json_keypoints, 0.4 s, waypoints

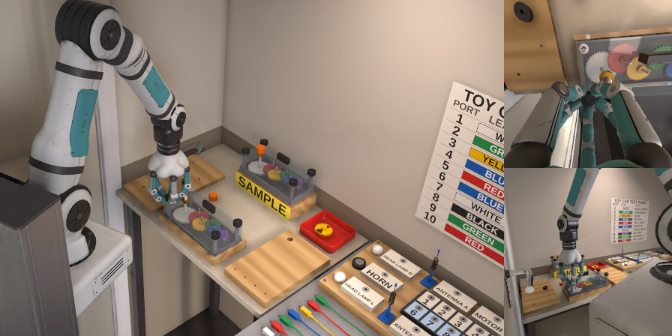R 466 -1 893, 0 0 -100, -98 -21 0, 22, tips 0 -18 147, 18 -6 147, 11 15 146, -11 16 147, -18 -6 146. Base. Camera -640 -737 1928, 75 34 -58, 45 -89 7
{"arm": {"points": [465.9, -0.8, 1012.7, 486.1, 3.6, 892.6, 445.3, -5.0, 892.7], "thumb": [0.0, -18.3, 146.8], "index": [18.4, -6.2, 146.7], "middle": [11.1, 15.2, 146.1], "ring": [-11.3, 15.8, 146.8], "little": [-17.7, -5.8, 146.3]}, "base": [0.0, 0.0, 0.000]}

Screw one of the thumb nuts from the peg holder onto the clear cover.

{"arm": {"points": [466.0, 0.0, 1015.6, 483.5, 16.3, 895.5, 447.7, -16.8, 895.7], "thumb": [0.0, -22.8, 146.2], "index": [22.0, -7.3, 146.5], "middle": [13.6, 18.5, 145.7], "ring": [-14.0, 19.0, 146.5], "little": [-21.2, -6.9, 145.7]}}
